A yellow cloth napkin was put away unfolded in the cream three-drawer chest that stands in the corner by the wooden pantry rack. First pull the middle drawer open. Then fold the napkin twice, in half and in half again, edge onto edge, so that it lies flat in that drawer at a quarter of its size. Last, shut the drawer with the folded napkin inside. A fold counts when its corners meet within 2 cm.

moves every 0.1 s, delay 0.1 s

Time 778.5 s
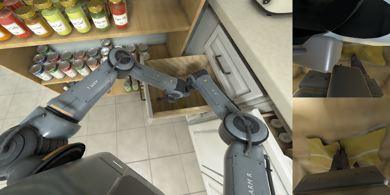C569 R559684325481598505518509402002e572584253 L544683322513595527512525404066e472580316 E531569

L499508500487500499500
L499508500487500499500
L499507500488500499500
L499507499491500499500
L499506499493500499494
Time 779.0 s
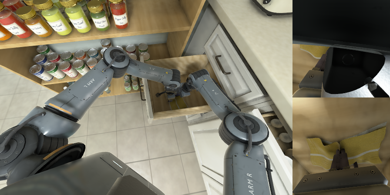C569 R559684326481598505518509402002e572584253 L544685322515599505513503401066e467583318 E531569

L499505499496501500500
L499505499499502500490
L500505499499502500490
L499505499499501500490
L499505499499500500490
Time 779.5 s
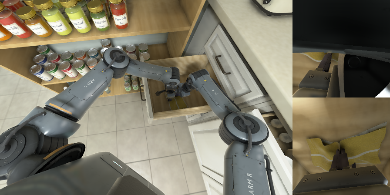C569 R559684326481598505518509402002e572584253 L544685322515599502511500401056e468583318 E531569

L499505500499500500490
L499505500499500499490
hold
L499505499
L499505499499500500497
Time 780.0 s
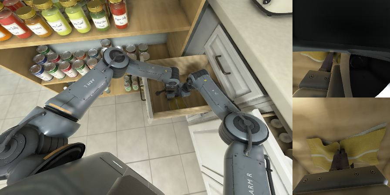C569 R559684326481598505518509402002e572584253 L544685323515599502511500401043e467583318 E531569

hold
hold
hold
L499505498499500500492
hold
hold
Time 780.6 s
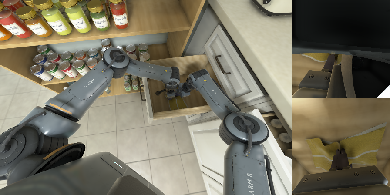C569 R559684326481598505518509402002e572584253 L544685323515599502511500401036e468583318 E531569

hold
L499505498499500500492
L498505499
L498505499499500501492
L497505499
L497505499
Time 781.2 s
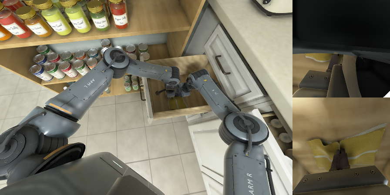C569 R559684326481598505518509402002e572584253 L544685323514599502511500401021e468583318 E531569

L497505499499500501500
hold
hold
L496505499
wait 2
L497505499500500501492
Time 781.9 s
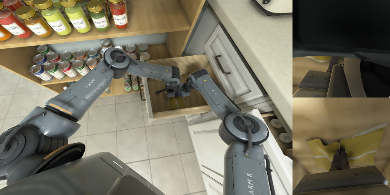C569 R559684326481598505518509402002e572584253 L543685324514599501511500401020e468583318 E531569

hold
hold
hold
hold
hold
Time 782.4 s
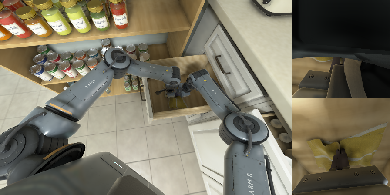C569 R559684326481598505518509402002e572584253 L543685324513599502511500401013e468583318 E531569

L497505498499500500494
L497505498499500500494
hold
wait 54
L497504497
L497503497
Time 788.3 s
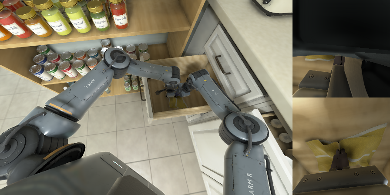C569 R559684326481598505517509402002e572584253 L543685324513599502511500401006e468583318 E531569

L498501498
L498499499
hold
L499500500499500501495
hold
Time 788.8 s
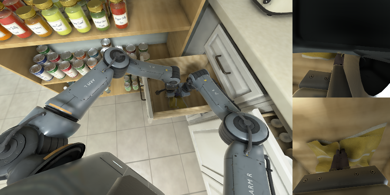C569 R558684325480598505518509402002e572584254 L543685323513599501511500401005e468583318 E531569

L500500500500500500500
hold
hold
hold
hold
R500499499 L499498501
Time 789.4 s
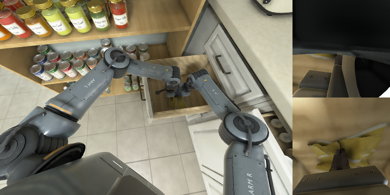C569 R559684326480598505517509402002e572584254 L543685323513599501511499401002e468583318 E531569

R500496499 L499496501
R501492499 L499492501500500501500
R501489499 L499489501
R501488499 L499487501
R500487499 L498486501500499501500
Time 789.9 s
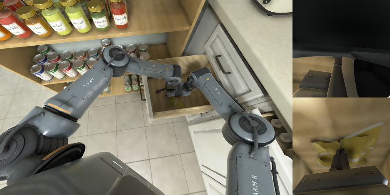C569 R558679325480598505517509402002e574581253 L543680323512599501510499401002e467580319 E531569

R500486500 L498485502
R501486500 L498485502500500501500
R500484499 L498483502500500501500e500487502
R500481499 L498481501
R500480500 L497480502501499501500
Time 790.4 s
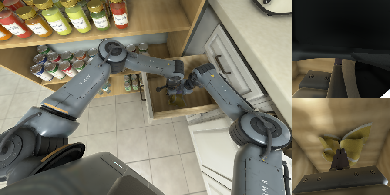C569 R558671326480598505517509402002e577576252 L542672323511599500510499401002e466574320 E531569

R500480500 L497479502
R500480499 L498479502
R500480499 L498479502
R500479500 L497479502
R499479500 L497479502501499501500
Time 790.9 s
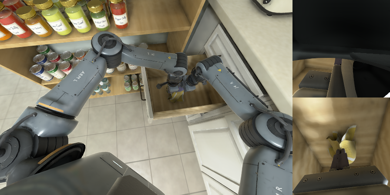C569 R557658326480598506517509402002e579570251 L541659324510599501511500401002e464568321 E531569

R499479500 L497479502
R500480499 L498479501501500500500e496484501
R500481499 L498480501e499480499
R500482500 L498481502e500480498
R500486499 L498486502501499501500e500485498
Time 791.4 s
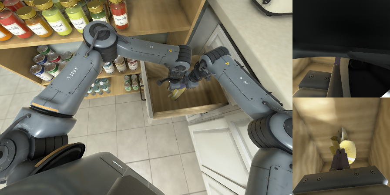C569 R556649326480598505517509402002e580564251 L540650324510599503510502401002e463560321 E531569

R500491499 L498491501
R500496499 L498495501
hold
L499499501500500500500
L499500501
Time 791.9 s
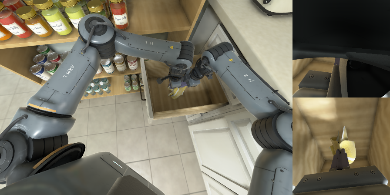C569 R556646326480598505517509402002e580562251 L540647324510599503511502401002e463557321 E531569

hold
hold
hold
hold
hold
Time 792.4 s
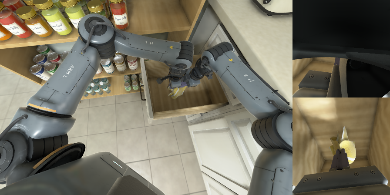C569 R556646326480598505517509402002e580562251 L540647324510599503511502401002e463557321 E531569

hold
hold
hold
hold
R502500499 L500499501501500499500
R503500500501500498500 L500499501501500497500
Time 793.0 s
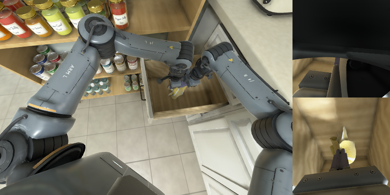C569 R556646326480598505517509402002e580562251 L540647324510599503511502401002e462557321 E531569

R504501500501500497500 L501498502501500495500
R505501500501500496500 L501497502501500493500
R506501501502500495500 L501496501502500492500
R507501501502501494500 L501495501502500491500
R508502500502501494500 L501495501502500491500
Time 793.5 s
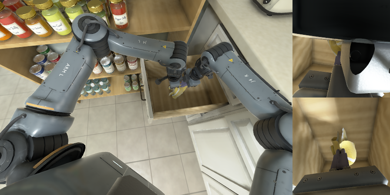C569 R557646327486599508518511402002e580561250 L542646324524597506510504401002e454559324 E531569

R509502500502501493500 L501495501501500491500
R510503501502501493500 L501494501501500491500
R510504501502501493500 L500493501502500492500
R510504500 L499493500501500494500
R510504500501501495500 L498494500501500496500
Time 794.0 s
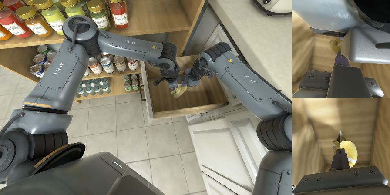C569 R558645327492599511518513402002e581560249 L543645324537593508511505401002e447561326 E531569

R510505500
L496495500500500499500
hold
hold
hold
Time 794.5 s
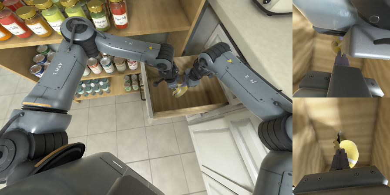C569 R559645327493599512518513403002e581560249 L544645325539592509511505401002e446562326 E531569

hold
hold
hold
hold
hold
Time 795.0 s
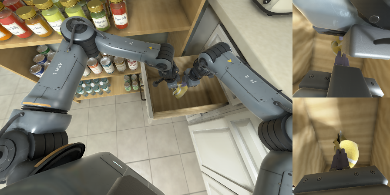C569 R559645327493599512518513403002e581560249 L544645325539592509511505401002e446562326 E531569

hold
hold
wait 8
R507504499 L497496500
R506503499 L498497500
R504502499 L499498500
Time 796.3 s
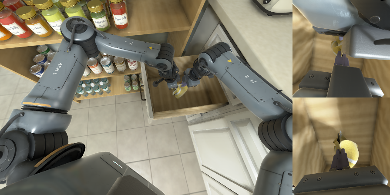C569 R559645327494599512518513402002e581560249 L544645324539592509511505401002e446562326 E531569

R503501499 L500499500
R502501500
hold
hold
hold
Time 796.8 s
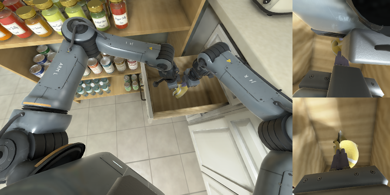C569 R559645327496599512518513402002e581559250 L544645324539592509511505401002e446562326 E531569

hold
hold
L500498501500500499509
hold
L499498500
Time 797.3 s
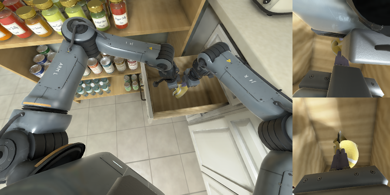C569 R559645327496599512518513402002e581559250 L544645325539591509511505401002e446562327 E531569

L499498500500500500500
L499498500500500500509
hold
L499499501
L498499500
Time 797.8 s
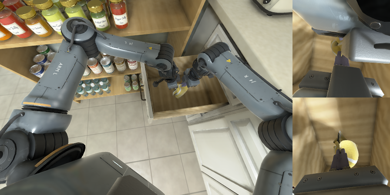C569 R559645327496599512518513402002e581560250 L544645324539591509511505401003e446562327 E531569

L496500500
L496500500
L495500500
L495500500
L497500500500500500509
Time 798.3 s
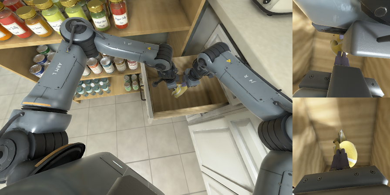C569 R559645327496599512518513402002e581560250 L543646324540591509511505401003e444562327 E531569

hold
hold
hold
hold
L498499500500500500509
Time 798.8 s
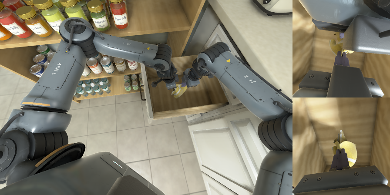C569 R559645327496599512518513402002e581560250 L542646324540591509511504401003e444563327 E531569

hold
hold
hold
hold
hold
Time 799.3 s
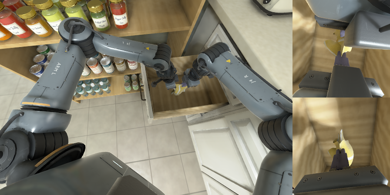C569 R559645327496599512518512402002e581560250 L542645324540591509511504401003e443562327 E531569

hold
hold
hold
hold
hold
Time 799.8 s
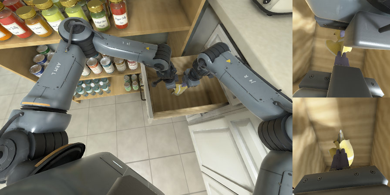C569 R559645327496599512518512402002e581560250 L542645324540591509511504401003e443562327 E531569

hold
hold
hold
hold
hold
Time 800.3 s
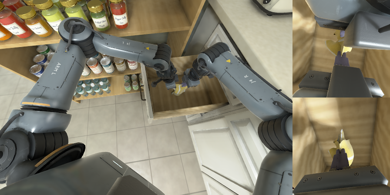C569 R559645327496599512518512402002e581560250 L542645324540591509511504401003e443562327 E531569

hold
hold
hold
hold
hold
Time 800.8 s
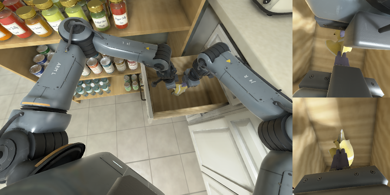C569 R559645327496599512518512402002e581560250 L542645324540591509511504401003e443562327 E531569

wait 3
L500500500500500502500e504495499
L499501500500500503500e508493498
L498501500500500504500e508495498
L496501499499500506500
L496501499499499506500
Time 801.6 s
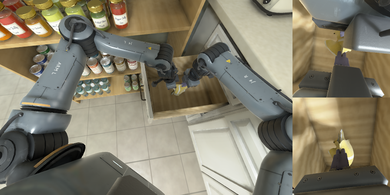C569 R559645327496599512518512402002e581560250 L541646324535593508511505401003e447560326 E531569

L497501500499499506500
L497501500499500505500
L497501499500500504500
L498501500500500502500
hold
